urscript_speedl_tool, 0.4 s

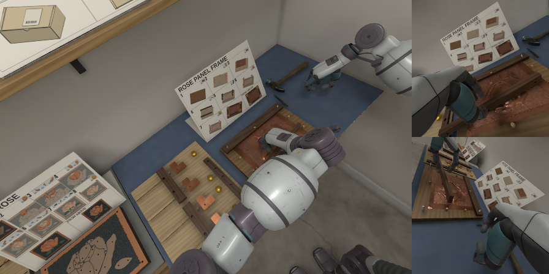R 396 703 642, -1 100 0, -100 -1 1, 11, tips 24 36 133, 26 81 135, 8 54 93. L 162 703 352, 1 100 6, 72 4 -70, 28, tips 22 -34 153, 30 -82 155, 6 -82 155. Base. Camera 1607, -14 84 53, 99 16 0

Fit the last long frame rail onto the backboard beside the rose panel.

speedl(in_tool([0.000, 0.000, 0.000, 0.00, 0.00, 0.00]), a=5) # right
rq_move(231) # right
set_thumb([0.000, 0.000, 0.000]) # right
set_index([0.000, 0.000, 0.000]) # right
set_middle([0.000, 0.000, 0.000]) # right
speedl(in_tool([-0.002, -0.004, 0.011, 0.00, 0.01, 0.00]), a=5) # left
rq_move(196) # left
set_thumb([0.000, 0.000, 0.000]) # left
set_index([0.000, 0.000, 0.000]) # left
set_middle([0.000, 0.000, 0.000]) # left
set_base([0.000, 0.000, 0.000])
